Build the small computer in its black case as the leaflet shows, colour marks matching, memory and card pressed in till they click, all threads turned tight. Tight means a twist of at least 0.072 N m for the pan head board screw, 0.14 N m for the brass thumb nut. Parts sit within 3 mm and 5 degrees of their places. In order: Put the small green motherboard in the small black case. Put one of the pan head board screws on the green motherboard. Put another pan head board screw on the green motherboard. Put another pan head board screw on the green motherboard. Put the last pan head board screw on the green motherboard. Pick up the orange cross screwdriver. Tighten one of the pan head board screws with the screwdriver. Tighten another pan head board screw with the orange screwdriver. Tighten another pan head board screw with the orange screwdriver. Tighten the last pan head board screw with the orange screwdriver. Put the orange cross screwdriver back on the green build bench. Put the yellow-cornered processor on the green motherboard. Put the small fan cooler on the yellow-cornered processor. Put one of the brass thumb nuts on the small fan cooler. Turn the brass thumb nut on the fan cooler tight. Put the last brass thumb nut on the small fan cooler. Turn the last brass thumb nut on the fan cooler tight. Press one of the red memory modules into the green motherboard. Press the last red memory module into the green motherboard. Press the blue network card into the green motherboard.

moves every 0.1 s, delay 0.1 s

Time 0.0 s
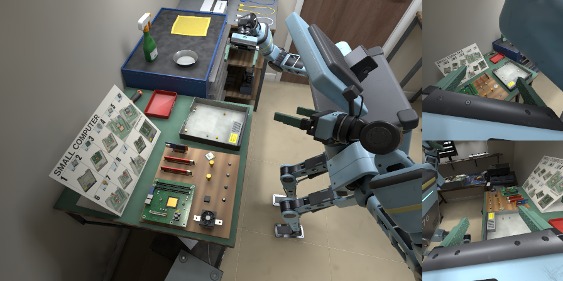C554 R531655465481531407402492517110e592695526 L553615359430535563571542556110e616627258

hold
B500501500
B501505499
B503509498
B505514497
B506519496
B507523495
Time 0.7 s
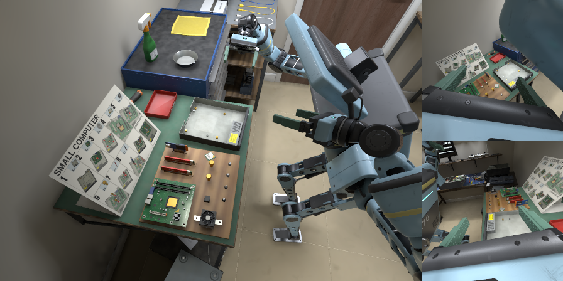C554 R529655461480530407402492518110e591695521 L551615355431535563572542556110e613627253

B509526494
B510529494
B510532493
B511534492
B512536492
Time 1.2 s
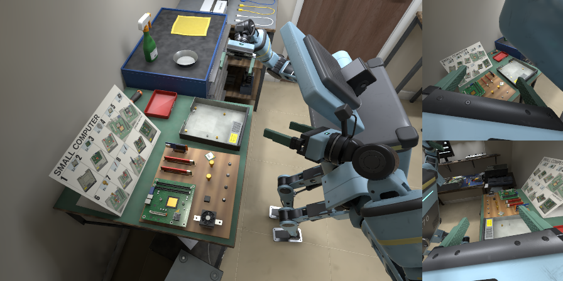C554 R524655449478530407402492520110e588695507 L544615343432535565573542554110e602627238

B512537492
B512537492
B512537492
B512536492
B511535492
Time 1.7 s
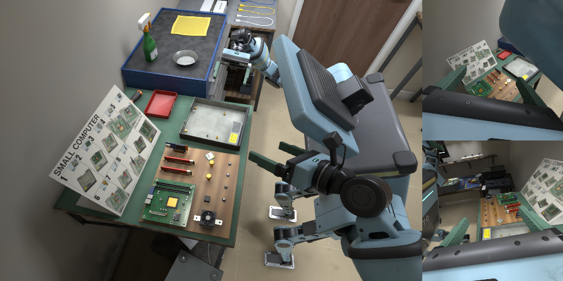C554 R517655433475531408403492523110e582695489 L533615326434535567575542552110e589627220

B511532493
B510530494
B509527494
B508524495
B506520495
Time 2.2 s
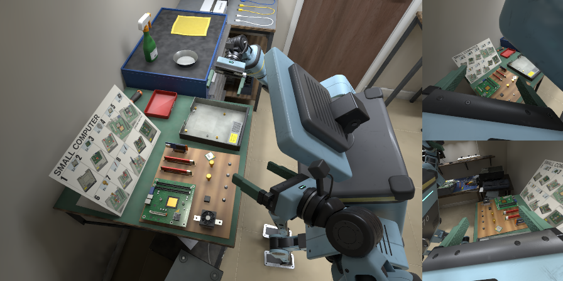C554 R511655420473531409404492526110e578695475 L525615312436535568576542550110e578627206

B505516496
B504512497
B502507499
hold
hold
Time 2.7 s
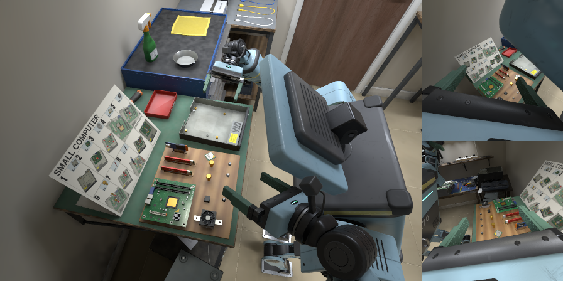C554 R509655414472531409404492527110e576695470 L521615307437535569576542549110e574627201

hold
hold
hold
hold
hold
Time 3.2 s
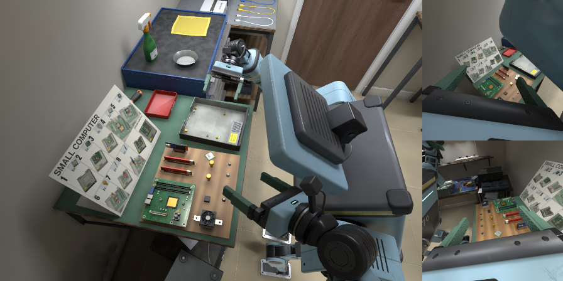C554 R509655415472531409404492527110e576695470 L521615307437535569576542549110e574627201

R499501498500501500500 L500501498
R495506488501505498500 L496508488498504498500
R491511475503510496500 L493517477495508495500
R486514465504515495500 L491528469494510494500
R482516461504518493500 L491537466495511494500
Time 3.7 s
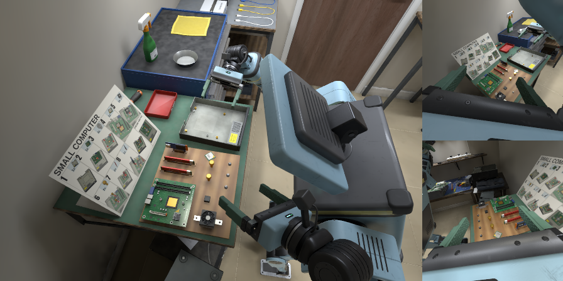C554 R505659405461536415408495540110e577695470 L519622299446542573583540539110e569641197

R480513463504520492500 L490542469496512497500
R480509467504521491500 L488545474497512500500
R479505471503521491500 L488547480499513503500
R478502475503521491500 L487547484501515506500
R478498480503521491500 L478540485501516508500
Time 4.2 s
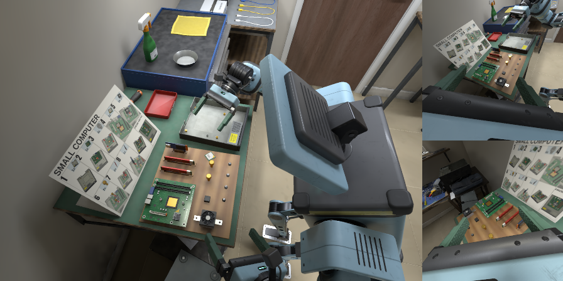C554 R494664388440550438430504571110e564688466 L513646285465543583589543515110e561682200

R478494483502521491500 L468532485501517508500
R479495486502519492500 L466523491498516506500e497494499
R482498488502517494500 L468517497494514504500e499459487
R485500489501515496495 L473513499493513503500e502432483
R488502490500512497500 L481509500494510501500e508416486
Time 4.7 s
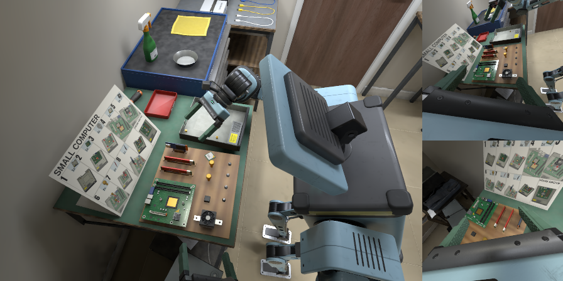C554 R484663380430560463459508591105e546679454 L496658281486545589585551487110e560674198

R491504492500509497500 L486504499495505500500e512412494
R493505493501507498500 L487503499495502500500e507426503
R493506493501506498500 L488503501496503500500e497445510
R492504492501506498500 L488502502496504500500e491460512
R491506492501507497481 L488503502496504500500e488469513
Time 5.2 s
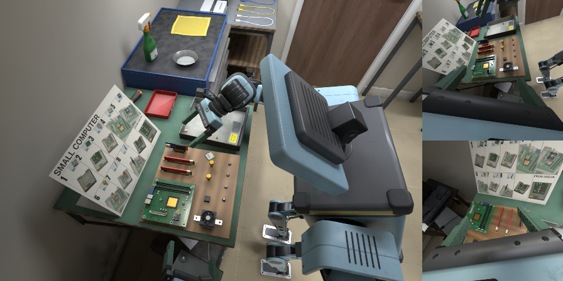C554 R479665375428564474473509596105e540677447 L489660281494552585584550476110e561638200

R487513485501510497500 L487503503495505500500
R482525476502515495472 L486504503494506499500
R480535470503516494500e480496464 L489503502496505499500
R481538469503514495484e484493468 L494501501
R484539471503512496500e487493470
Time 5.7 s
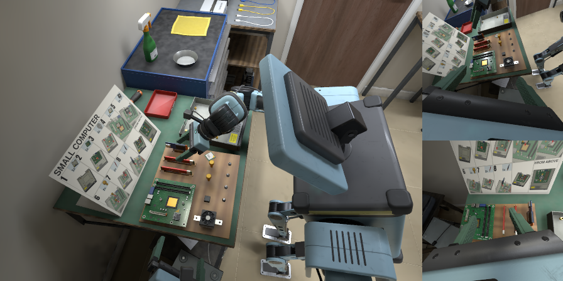C554 R470679363430571495498505600056e531675431 L483661283502557582581547466110e553628207

R485539471503511497486e488492469 L501500500
R485540473503510497500e489495467
R486541476502509497500e491497468
R491536483501506498500e496504479
R496527492501503500500e499508489
